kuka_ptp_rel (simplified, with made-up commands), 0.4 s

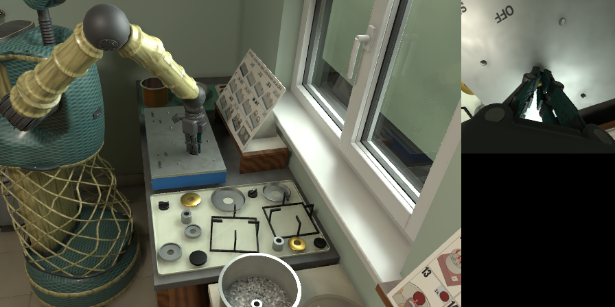R joints 135 12 42 119 -56 -44 89, 586 24 103, 0 0 -100, 27 96 0, 7. Torso joints 553. Base. Camera 983 -1243 1006, -16 81 -57, 97 23 5

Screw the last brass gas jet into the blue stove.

PTP_REL {A1 -1.04, A2 1.13, A3 1.24, A4 0.02, A5 -1.75, A6 -1.36, A7 -7.97}
GRIP(21.8)
